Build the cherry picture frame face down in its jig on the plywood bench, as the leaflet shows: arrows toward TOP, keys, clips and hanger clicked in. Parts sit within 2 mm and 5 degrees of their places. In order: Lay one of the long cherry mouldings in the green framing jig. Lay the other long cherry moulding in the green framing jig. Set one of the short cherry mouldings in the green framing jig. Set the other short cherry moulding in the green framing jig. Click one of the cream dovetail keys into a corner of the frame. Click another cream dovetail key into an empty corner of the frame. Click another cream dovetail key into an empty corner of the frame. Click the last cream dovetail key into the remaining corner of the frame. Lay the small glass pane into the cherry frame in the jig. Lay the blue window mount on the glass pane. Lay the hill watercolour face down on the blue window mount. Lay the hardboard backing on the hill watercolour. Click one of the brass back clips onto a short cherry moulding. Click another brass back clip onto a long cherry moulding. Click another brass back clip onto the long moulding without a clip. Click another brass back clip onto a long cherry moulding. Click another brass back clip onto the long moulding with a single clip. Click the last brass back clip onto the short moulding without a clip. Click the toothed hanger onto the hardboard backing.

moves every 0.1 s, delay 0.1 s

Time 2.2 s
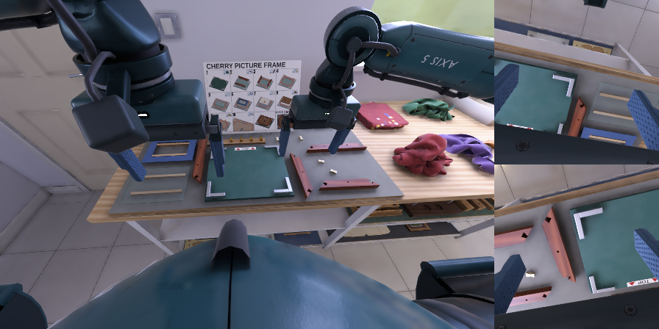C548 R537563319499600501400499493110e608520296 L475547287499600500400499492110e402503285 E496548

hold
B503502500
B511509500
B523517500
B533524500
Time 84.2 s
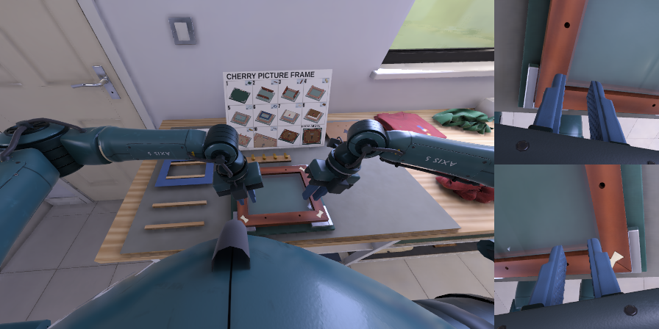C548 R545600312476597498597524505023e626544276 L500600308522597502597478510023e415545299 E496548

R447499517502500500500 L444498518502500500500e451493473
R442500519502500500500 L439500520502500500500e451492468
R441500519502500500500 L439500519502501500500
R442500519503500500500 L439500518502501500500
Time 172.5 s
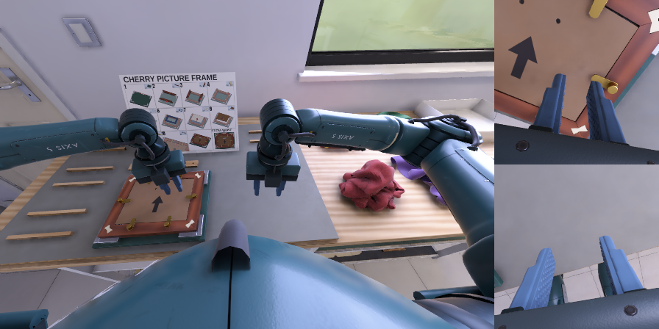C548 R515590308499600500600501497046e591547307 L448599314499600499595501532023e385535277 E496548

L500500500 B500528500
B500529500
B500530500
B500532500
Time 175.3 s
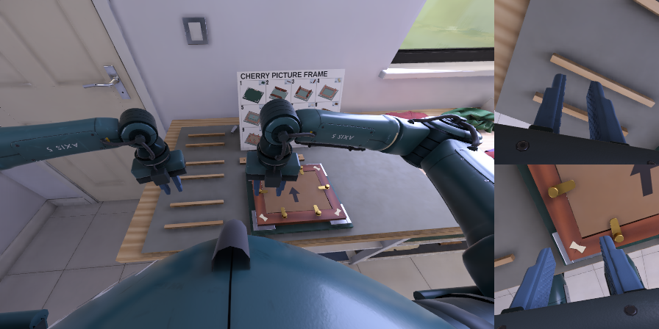C548 R515590308499600500600501497046e591547308 L448599314499600499595501532023e386535277 E496548

B500526500
B499524500
B500522499
B500519500
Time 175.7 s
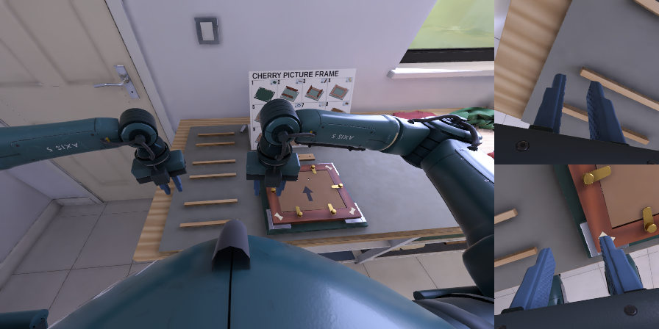C548 R515590308499600500600501497046e590547307 L448599314499600500595501532023e384535277 E496548

B500517500
B500515500
B500513500
B500510500
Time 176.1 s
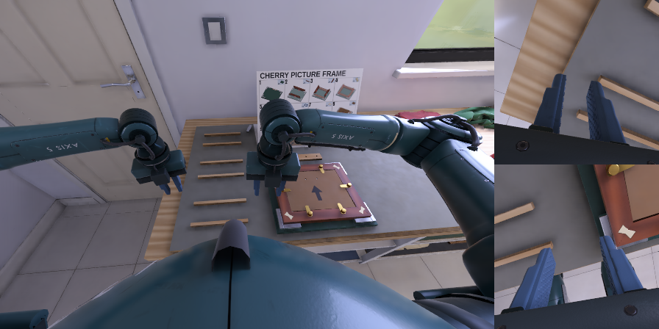C548 R515590308499600500600501497046e590547307 L448599314499600500595501532023e385535277 E496548

B500508500
B500505500
B500503500
B500501501
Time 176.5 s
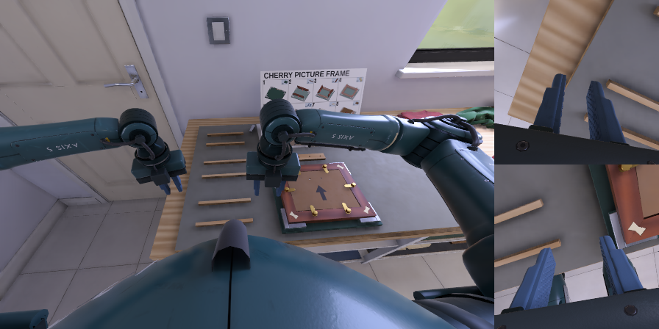C548 R515590308499600500600501497046e590547307 L448599314499600499595501532023e385535277 E496548

B500500507
B500500515
B500500524
B500500531
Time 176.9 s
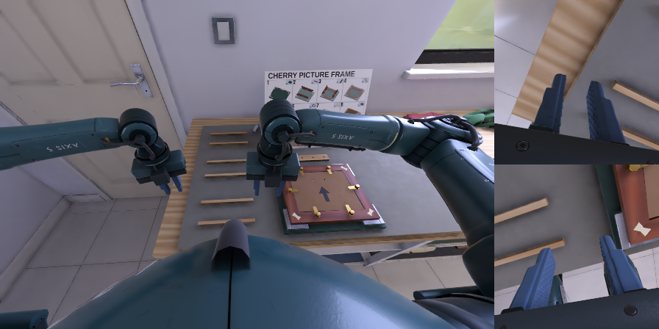C548 R515590308499600500600501497046e590547307 L448599314499600499595501532023e385535278 E496548

B500500539
B500500546
B500500552
B500500559
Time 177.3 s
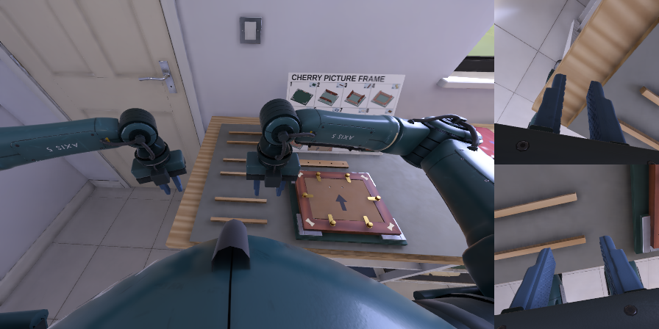C548 R515590308499600500600501497046e591547306 L448599314499600499595501532023e385535279 E496548

B500500565
B500500569
B500500574
B500500578
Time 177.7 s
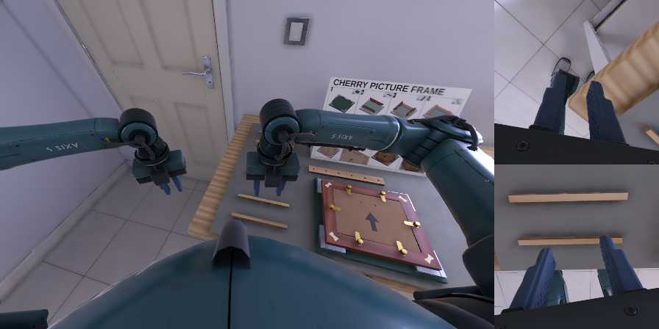C548 R515590308499600500600501497046e592547305 L448599314499600500595501532023e386535280 E496548

B500500581
B500500582
B500500584
B500500583
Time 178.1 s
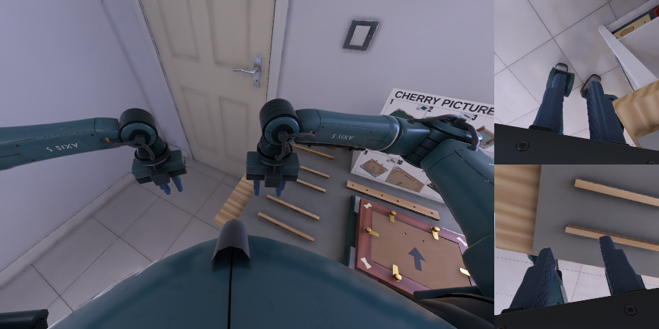C548 R515590308499600500600501497046e592547305 L448599314499600500595501532023e386535281 E496548

B500500583
B500500583
B500500582
B500500578
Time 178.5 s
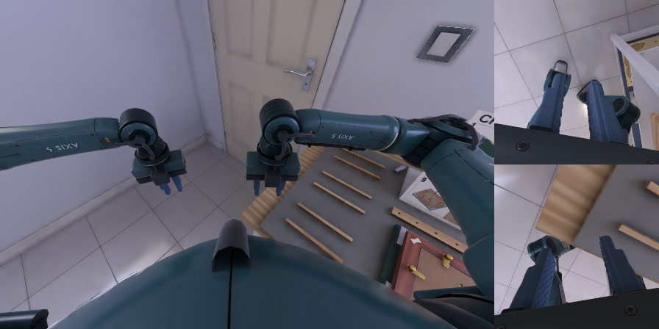C548 R515590308499600500600501497046e592547305 L448599314499600500595501532023e386535281 E496548

B500500573
B500500571
B500500565
B500500560
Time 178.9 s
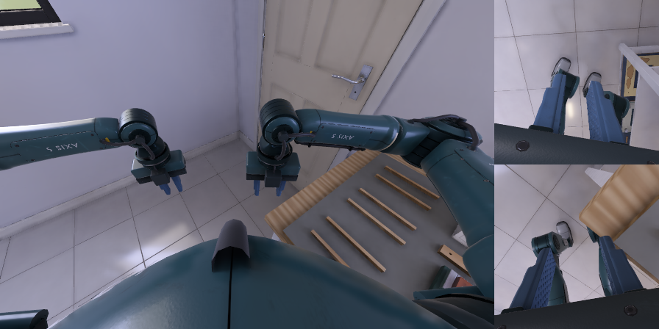C548 R515590308500600500600500497046e592547305 L448599314499600500595501532023e386535280 E496548

B500500554
B500500548
B500500540
B500500533
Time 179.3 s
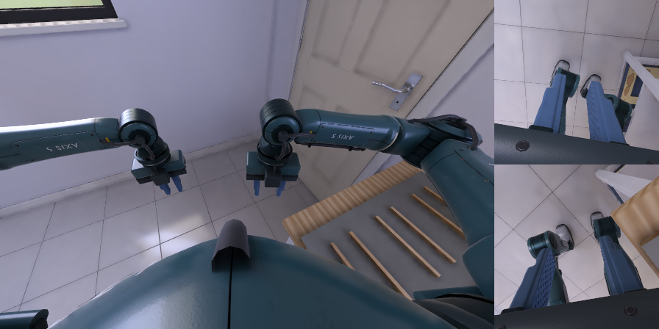C548 R515590308500600500600500497046e591547306 L448599314499600500595501532023e385535279 E496548

B500500525
B500500517
B500500509
hold
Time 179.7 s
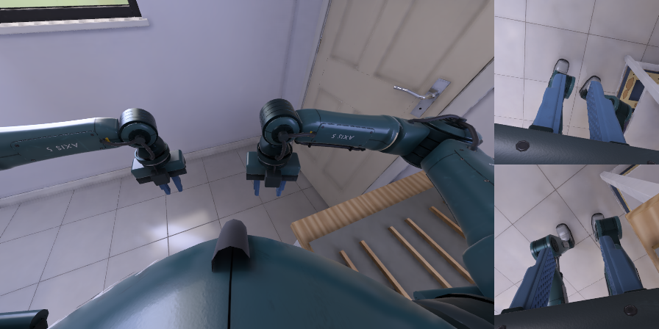C548 R515590308499600500600500497046e590547307 L448599314499600500595501532023e384535277 E496548

hold
hold
hold
E498500
E485499
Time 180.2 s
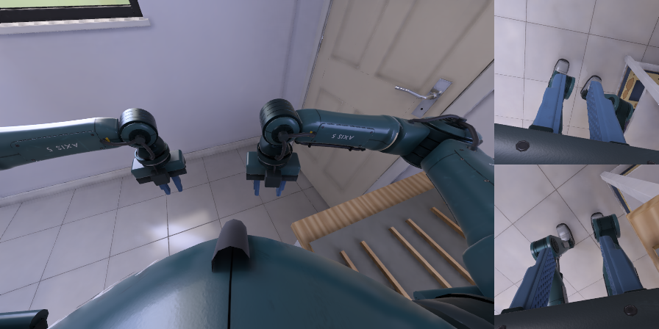C548 R515590308499600500600501497046e590547307 L447599314499600499595501532023e384535277 E496548

E460498
E428497
E396496
E369495
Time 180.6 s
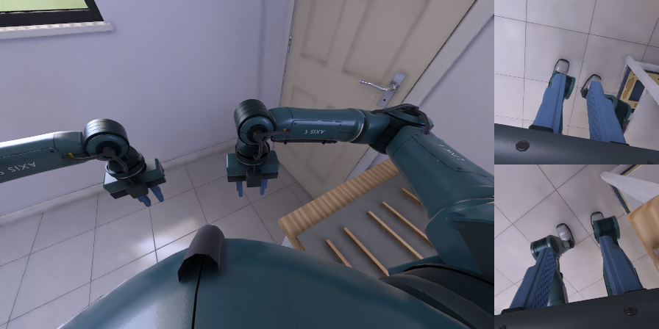C548 R495591308499600500598501521046e567547326 L428599298499600499584501554023e376536246 E482547

E352494
E346494
E350494
E364494
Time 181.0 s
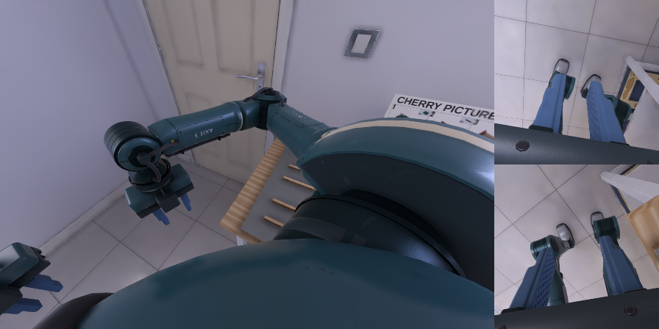C546 R453591291500600500571501570046e505548345 L402600247500600499542501591023e385536175 E450546

E388495
E420497
hold
hold
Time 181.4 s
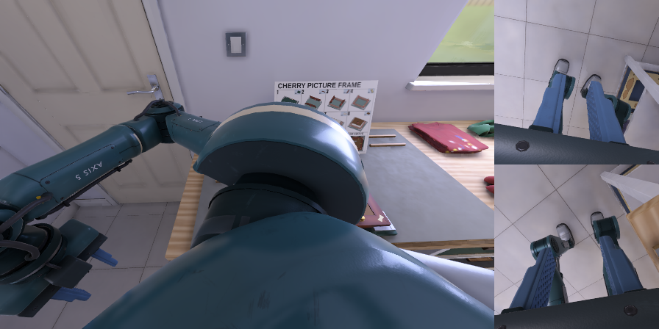C545 R429591262500600499532501595046e451548333 L404600199500600499497501600023e421537128 E423545

hold
hold
hold
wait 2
R508502515500500499521
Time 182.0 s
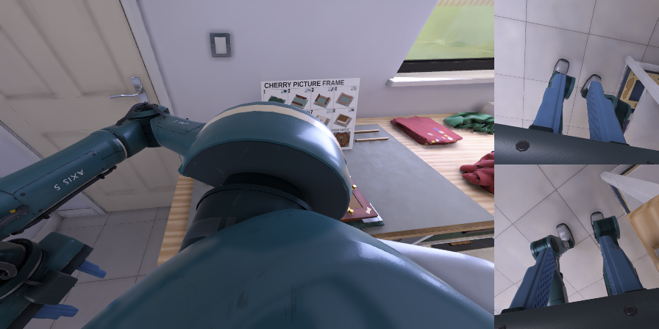C545 R428591259500600499528501596046e447548331 L405600195500600499493501600023e425537125 E421545

R516503532499500498500
R523505547499500497500
R527506555499500497500
R528506557499500497500
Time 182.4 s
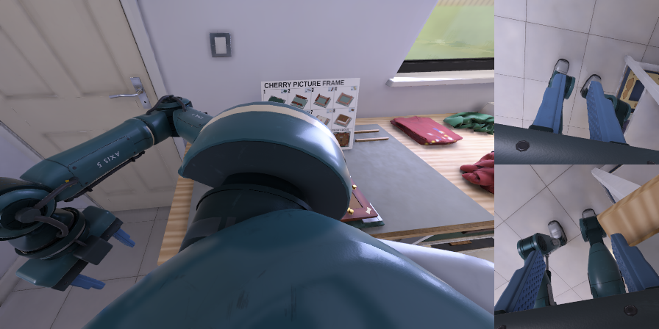C545 R435593274503600499528501596067e457548342 L405600195500600499493501600023e425537125 E421545

R528506558499500496500
R528506558499500496500
R528506558499500496500
R528506558499500496500
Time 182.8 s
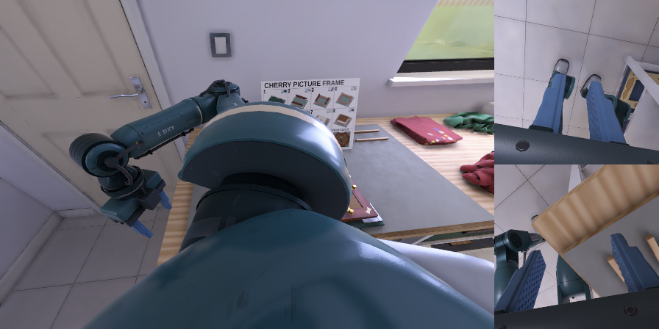C545 R446596299507600497528501596067e486545358 L405600195500600499493501600023e425537125 E421545

R528505558500500496500
R528505558500500497500
R528506559499500497500
R528506559499499496500
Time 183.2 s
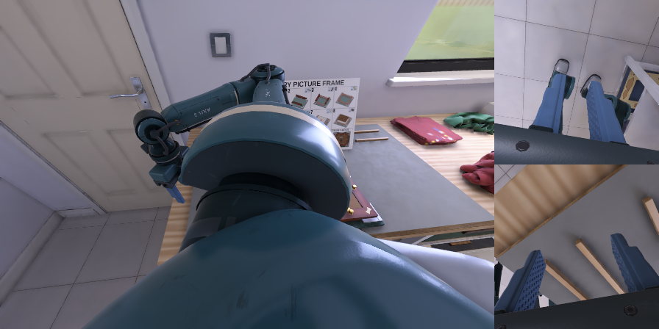C545 R458598324512599496528501596067e515536361 L405600195500600499493501600023e425537125 E421545

R528506558500499496500e537487491
R528506558500500496500
R528506558500500497500
R528507558499500497500
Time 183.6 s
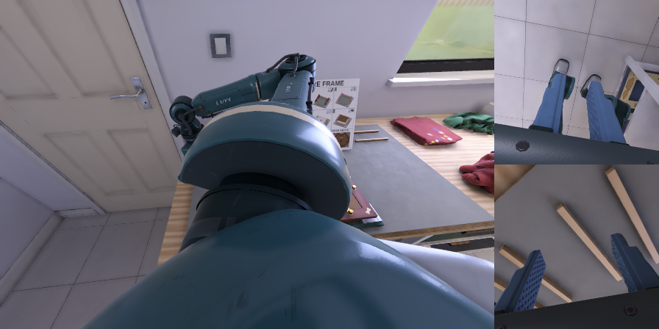C545 R470601350518598494528501596067e532530358 L405601195500600499493501600023e425537125 E421545

R528506558499500496500
R527506558500499496500
R528506559500499497500
R528506559500500497500e496504502
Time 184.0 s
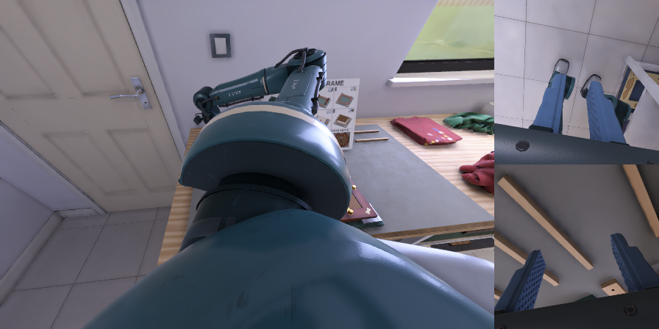C545 R482604375523597493527501596067e537527355 L405601195500600499493501600023e425537125 E421545

R527506558500500496500
R527506558500499496500
R527505558500499496500
R525505554500499497500
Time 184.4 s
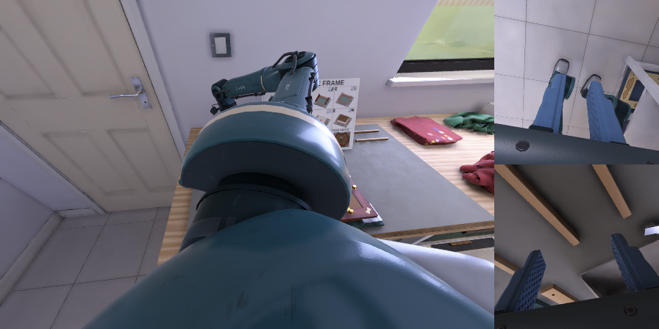C545 R494606400527596491528501596067e533529357 L405601195500600499493501600023e425537125 E421545

R522505550500499497500
R519509540
R517515528501500498500
R511514515
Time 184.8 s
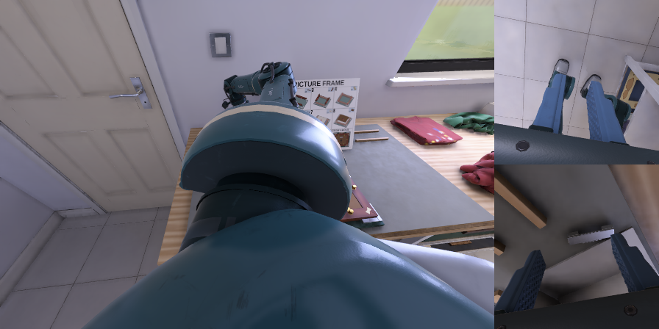C545 R504610419530595491527501596067e521535360 L405601195500600499493501600023e425537125 E421545

R504507506
hold
hold
hold
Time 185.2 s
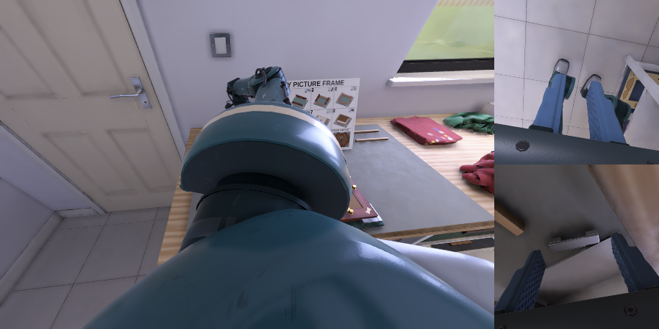C545 R506612422531595491527500596067e517538361 L405601195500600499493501600023e425537125 E421545

hold
hold
R498501500
hold
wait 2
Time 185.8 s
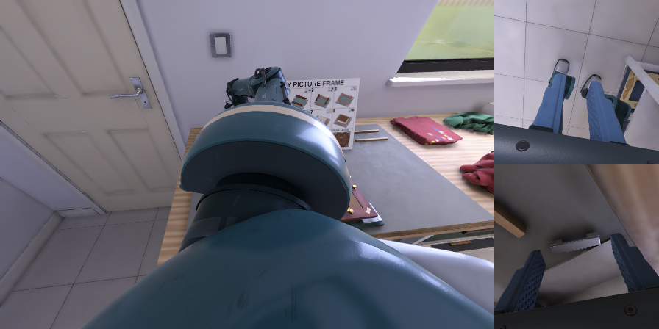C545 R505613422531595491527500596067e517538361 L405601195500600499493501600023e425537125 E421545

R501504499499500500496
R502508498
R503510498
R503510499
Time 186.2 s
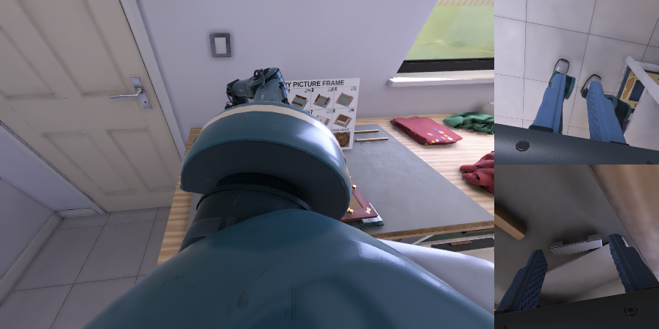C545 R505614422531595491527501596063e516538361 L405601195500600499493501600023e425537125 E421545

R502506500
R501503500
hold
hold
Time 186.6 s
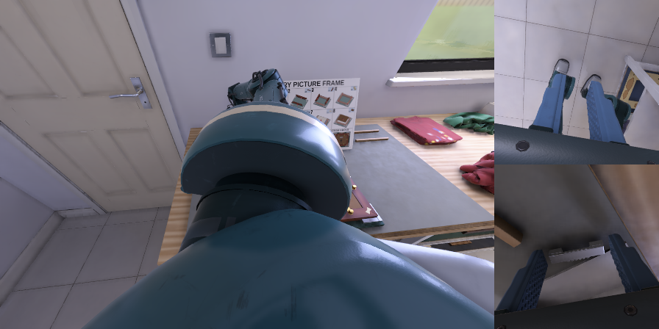C545 R506617421531595491527501596063e516539361 L405601195500600499493501600023e425537125 E421545

R500500500500500500460
R500500500500500500460
R500500500500500500460
R500500500500500500460
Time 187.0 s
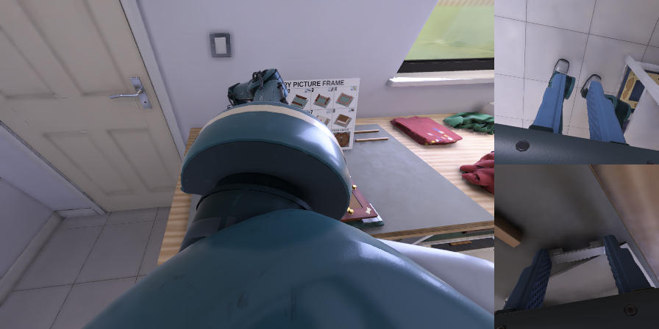C545 R506617421531595491527501596053e516539361 L405601195500600499493501600023e425537125 E421545

R500500500500500500490
R500500500500500500490
R500500500500500500490
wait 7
R501499500
hold
hold
hold
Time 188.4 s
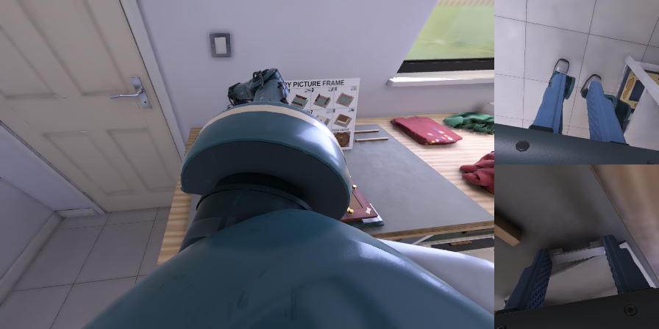C545 R507617421531595491527501596053e516539361 L405601195500600499493501600023e425537125 E421545

R497484500
R494467498
R494458490
R494460481500501500500
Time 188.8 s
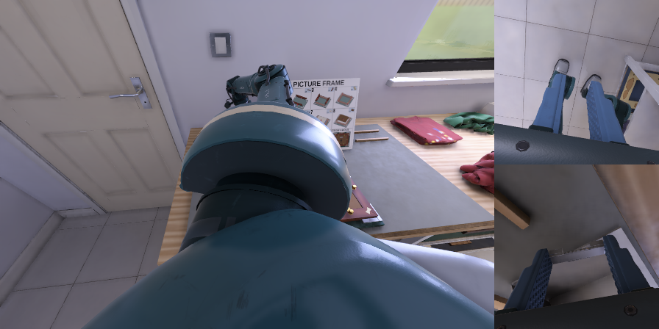C545 R505608421531595491527500596053e519536361 L405601195500600499493501600023e425537125 E421545

R497475466e538483489
R501490451e543483485
R508499443499503500500e544483481
R514500441499506501500
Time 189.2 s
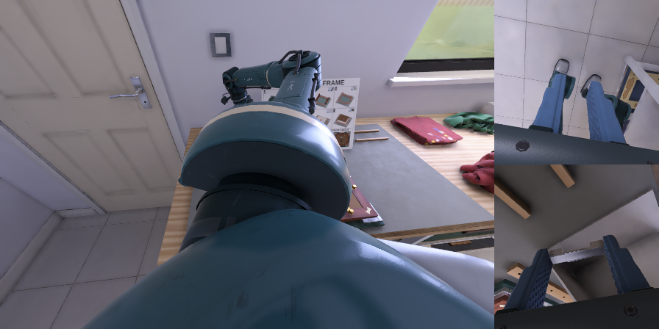C545 R505598405531595492528499596053e535529356 L405600195500600499493501600023e425537125 E421545

R522501443500512502500
R530501446500517503500
R537501451500521503500e541485464
R541501455500523502500e540488460
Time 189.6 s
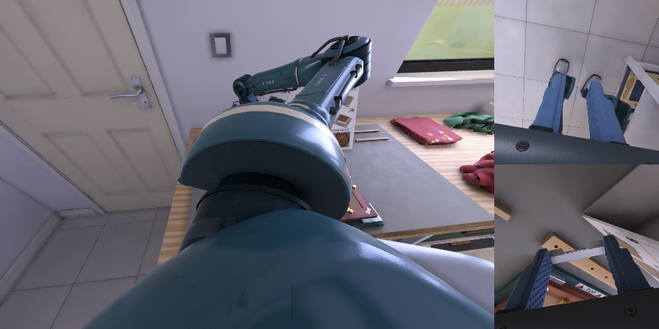C545 R515599382527596488545499589053e553520345 L405601195500600499493501600023e425537125 E421545

R543501456499525502500e537489457
R542500458499525502500e532489455
R533500467499519501500e523492463
R520500479499511500500e513496477
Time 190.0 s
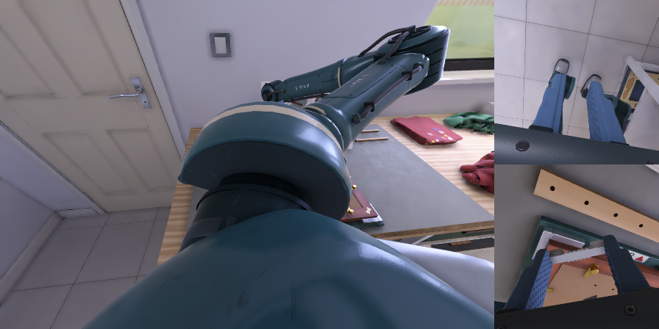C545 R534598364518596480574500568053e569515327 L405600195500600499493501600023e425536125 E421545

R513500486499508500500e505490486
R512500488499507500500e488464496
R513499488499507500500e471443504
R513499488500507500500e463444507
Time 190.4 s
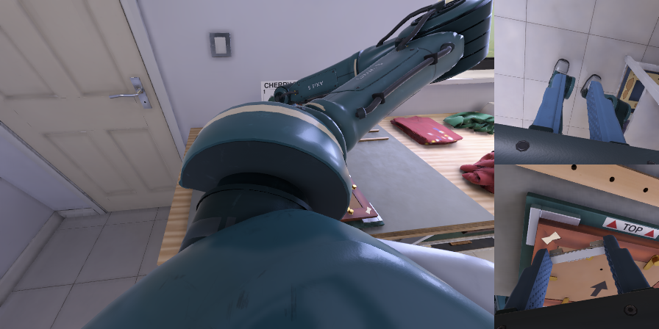C545 R540599357515596476582502558053e566501321 L405600195500600499493501600023e425537125 E421545

R513499488500508500500e463455506
R520499481500511500500e456458507
R528498474499515500500e456464507
R534498469499518499500e464475505
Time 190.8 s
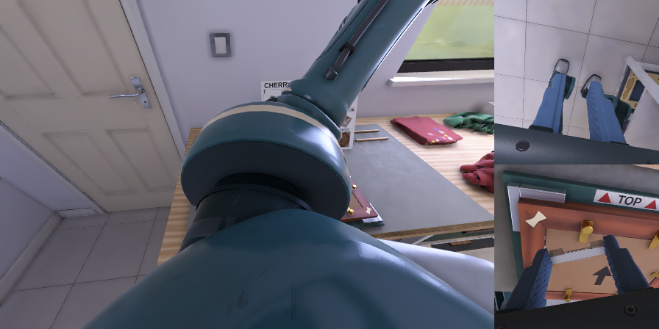C545 R547599351512596473589502546053e553486323 L405600195500600499493501600023e425537125 E421545

R538498464498521498500e479487502
R536500468497522498500e490497504
R525505492497517499500e493507516
R511512513498510499500e491516527
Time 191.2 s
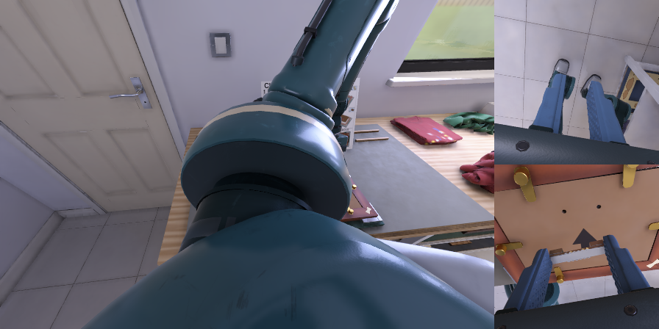C545 R562599338505595468598501517053e543479325 L405600195500600499493501600023e425537125 E421545

R503521515499505499500e493520528
R501523506
R500514501
hold
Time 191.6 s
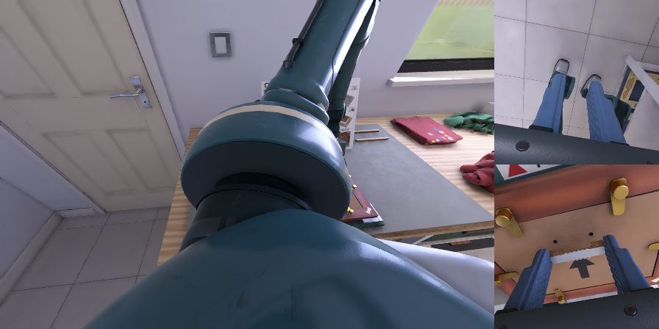C545 R564607343503594466599501511053e541487335 L405600195500600499493501600023e425537125 E421545

R499500500
R499500500
hold
hold
R499501500499500500500
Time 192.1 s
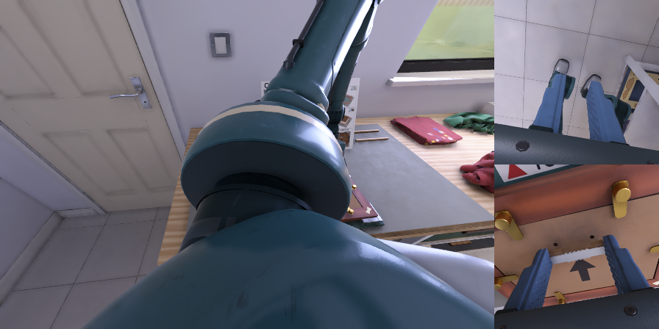C545 R564607343503594467599501511053e541488335 L405600195500600499493501600023e425537125 E421545

R499502501498501500500
R499502501
hold
hold
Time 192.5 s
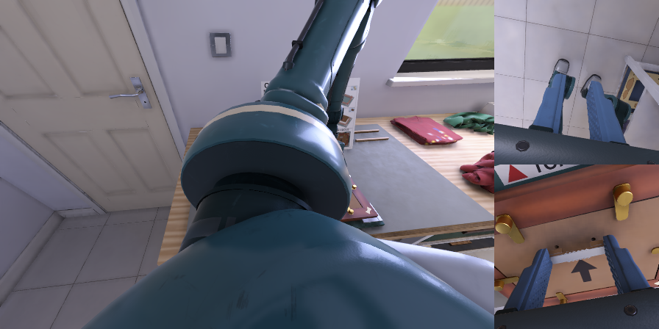C545 R563608343503594465599501510053e541489336 L405600195500600499493501600023e425537125 E421545

R499502500
R499503500
R499503500
R500503499
R500503500
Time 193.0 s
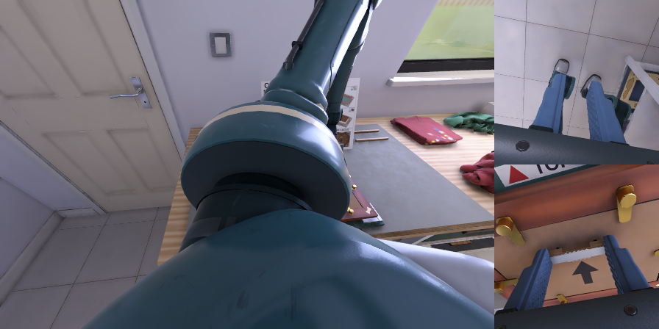C545 R563609343503594465599501510053e541489337 L405600195500600499493501600023e425537125 E421545

R500502500
R500501500
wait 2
R500502500
R500505500
R500508500
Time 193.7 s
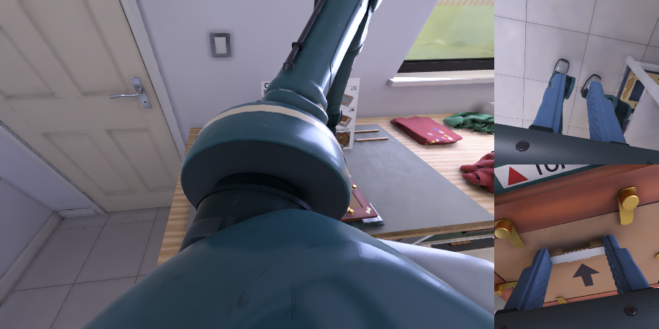C545 R563610343503594465599501510053e541490337 L405600195500600499493501600023e425537125 E421545

R500512500
R500512500
R500510500
R500503500
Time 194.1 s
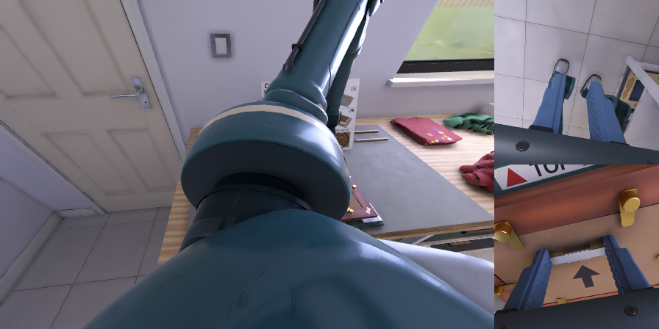C545 R563611343503593464600501510053e542491339 L405601195500600499493501600023e426537125 E421545

R499497500
R499496500
hold
R500497500
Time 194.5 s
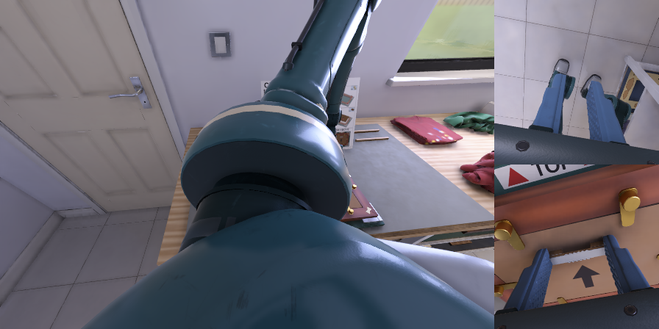C545 R563610343503594465599501510053e541490337 L405600195500600499493501600023e425537125 E421545

hold
hold
R500500500499500499500
R500501500499500499510
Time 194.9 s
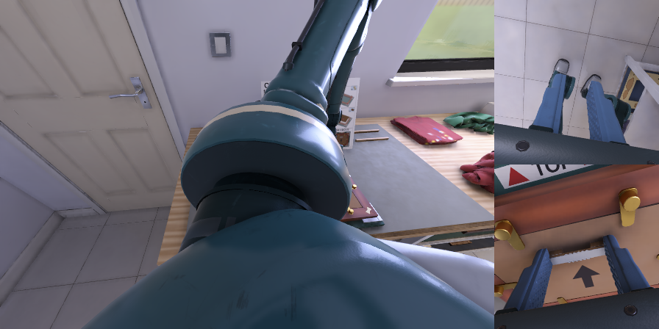C545 R563610343503594465599501510053e541490337 L405600195500600499493501600023e425537125 E421545

hold
R500500500
hold
R500499500500500500540
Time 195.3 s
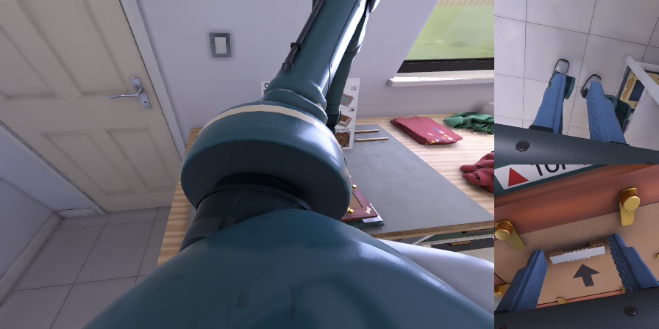C545 R563610343504593465599500510063e541490338 L405600195500600499493501600023e425537125 E421545

R500487500500500500540
R499473500500500501538
R499462504503498501500e490472479
R499456508505496502500e481469478
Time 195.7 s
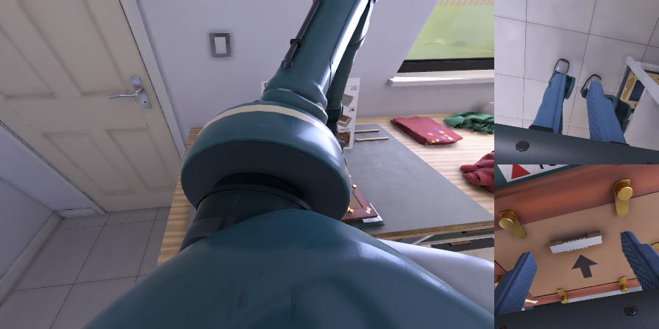C545 R563605343503593465599500510090e540486335 L405600195500600499493501600023e425537125 E421545

R499453513508495503500e472470480
R499451517510494503500e452476492
R499449519511492503500e434485506
R498450520512492503500e432497512
